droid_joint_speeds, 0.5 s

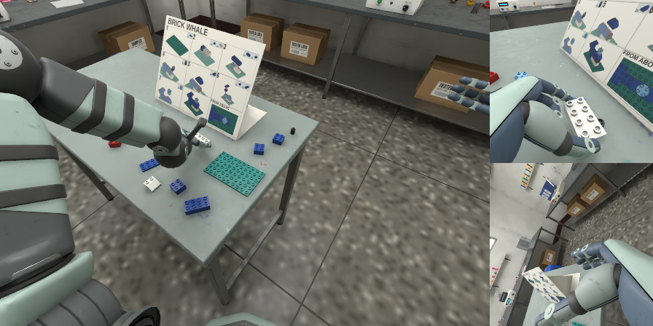R joints 145 73 48 105 7 -25 41, 538 -218 1145, 13 98 17, 91 -4 -42, 81, tips 13 -10 103, 18 89 104, 3 90 105, -11 90 102. L joints 141 31 14 122 38 38 65, 551 317 861, 65 -28 -71, -38 -92 2, 40, tips 12 -4 104, 13 -76 105, 5 -37 56, -9 -35 50. Torso joints 601. Base. Camera 127 24 1331, 62 21 -76, 32 -95 0

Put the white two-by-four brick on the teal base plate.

[0.00, -0.01, 0.00, 0.00, 0.00, 0.01, 0.00, 0.00, 0.000, 0.000, 0.000, 0.000, 0.000, 0.000, 0.000, 0.000, 0.000, 0.000, 0.000, 0.000, -0.16, -0.84, 0.51, 0.29, 0.81, -0.31, 1.49, 0.69, 0.002, 0.000, 0.000, 0.000, 0.000, 0.000, 0.000, 0.000, 0.000, 0.000, 0.000, 0.000, 0.000, 0.000, 0.000, 0.000]
